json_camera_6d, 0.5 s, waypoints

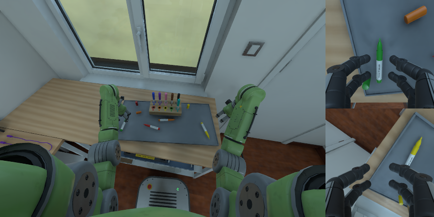R 386 50 705, 4 43 90, -88 44 -17, 35, tips 18 -25 147, 18 25 147, -18 26 147, -18 -26 147. L -278 67 784, 0 60 80, 98 16 -12, 35, tips 18 25 147, 18 -25 147, -18 -25 147, -18 25 147. Base. Camera 738, 0 -60 -80
{"right": {"position": [0.386, 0.050, 0.705], "rotation": [0.470, 0.790, -0.395, -0.882, 0.439, -0.171], "gripper": 0.035, "thumb": [0.018, -0.025, 0.147], "index": [0.018, 0.025, 0.147], "middle": [-0.018, 0.026, 0.147], "ring": [-0.018, -0.026, 0.147]}, "left": {"position": [-0.278, 0.067, 0.784], "rotation": [0.204, -0.783, 0.587, 0.979, 0.162, -0.124], "gripper": 0.035, "thumb": [0.018, 0.025, 0.147], "index": [0.018, -0.025, 0.147], "middle": [-0.018, -0.025, 0.147], "ring": [-0.018, 0.025, 0.147]}, "base": [0.000, 0.000, 0.000]}

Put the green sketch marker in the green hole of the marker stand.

{"right": {"position": [0.393, 0.054, 0.704], "rotation": [0.441, 0.810, -0.388, -0.897, 0.406, -0.173], "gripper": 0.035, "thumb": [0.018, -0.025, 0.147], "index": [0.018, 0.026, 0.147], "middle": [-0.018, 0.026, 0.146], "ring": [-0.018, -0.025, 0.147]}, "left": {"position": [-0.279, 0.067, 0.784], "rotation": [0.203, -0.784, 0.587, 0.979, 0.160, -0.125], "gripper": 0.035, "thumb": [0.018, 0.025, 0.147], "index": [0.018, -0.025, 0.147], "middle": [-0.018, -0.026, 0.146], "ring": [-0.018, 0.025, 0.147]}, "base": [0.000, 0.000, 0.000]}
